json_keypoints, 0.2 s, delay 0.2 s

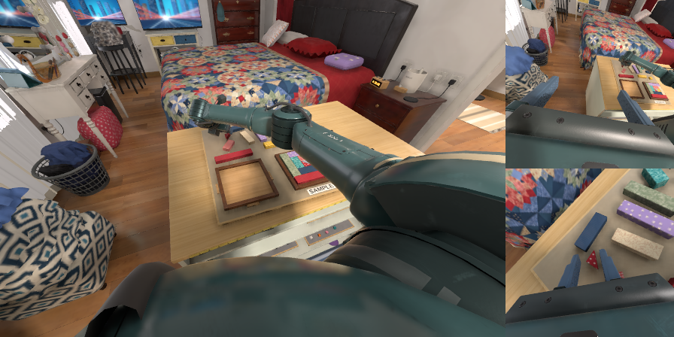R 703 -252 846, 43 -51 -75, -76 -65 1, 36. L 223 295 1209, 85 -29 -45, -33 -94 -1, 110. Base. Head -30 46. Camera 99 -40 1258, 60 -35 -72, -50 -87 0
{"right": {"points": [651.4, -190.7, 935.9, 724.4, -233.4, 846.2, 681.9, -270.0, 846.7]}, "left": {"points": [120.9, 329.8, 1262.4, 201.2, 233.6, 1208.4, 243.9, 356.4, 1209.4]}, "base": [0.0, 0.0, 0.000], "head": [-0.521, 0.800]}

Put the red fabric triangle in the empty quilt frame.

{"right": {"points": [652.8, -192.4, 921.1, 726.4, -235.6, 832.1, 683.9, -272.2, 832.4]}, "left": {"points": [120.9, 329.9, 1262.3, 201.2, 233.7, 1208.4, 243.8, 356.5, 1209.4]}, "base": [-0.1, -0.1, 0.000], "head": [-0.520, 0.800]}
